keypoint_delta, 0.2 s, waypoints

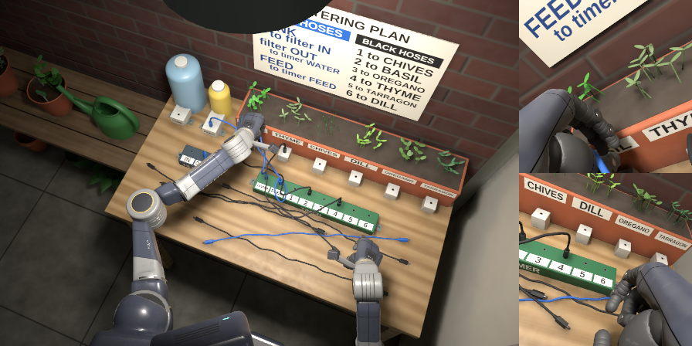R 244 1349 368, -22 97 14, 53 0 84, 10, tips 17 29 106, 18 65 108, 6 43 74, -10 40 66, -22 39 59. L -22 1369 790, 13 96 24, -20 26 -94, 2, tips 15 -38 124, 23 -55 125, 6 -56 126, -10 -40 66, -21 -39 59. Base. Camera 2372, -1 91 42, 100 2 0

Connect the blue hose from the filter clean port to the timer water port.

R500500500497500496502500504t500499500i500499500m500500500r500500500l500500500 L500500500496505481504495519t500513500i500486500m500487499r500500500l500500500 B500500500
